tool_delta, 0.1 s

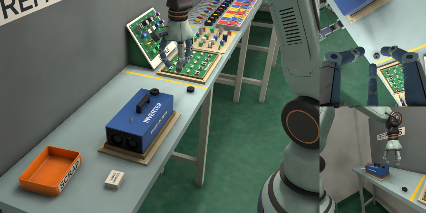R 57 473 976, 1 100 0, -18 1 98, 37, tips 0 -27 147, 23 13 147, -23 13 146. Base. Camera 613, 0 54 84, 100 0 0

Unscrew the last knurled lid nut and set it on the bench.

R520483500500500552501t500500500i500500500m500500500 B500500500
